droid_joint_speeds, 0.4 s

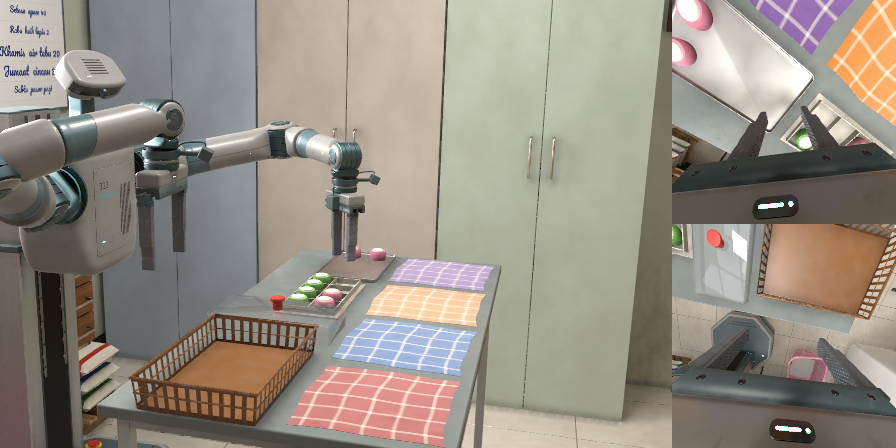R joints 131 66 -103 130 -62 98 -116, 403 -332 201, 0 0 -100, 0 -100 0, 128. L joints 103 44 -100 96 -81 87 -87, 635 268 70, 0 -1 -100, 66 -75 1, 62. Torso joints 558. Base. Camera 1005 -1646 569, -20 96 -21, 98 20 2

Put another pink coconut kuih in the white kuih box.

[0.00, 0.00, 0.00, 0.00, 0.00, 0.00, 0.00, 0.00, -0.01, 0.32, 0.02, -0.08, -0.05, 0.07, -0.38, 0.51, 0.000, 0.000, 0.000, 0.000]
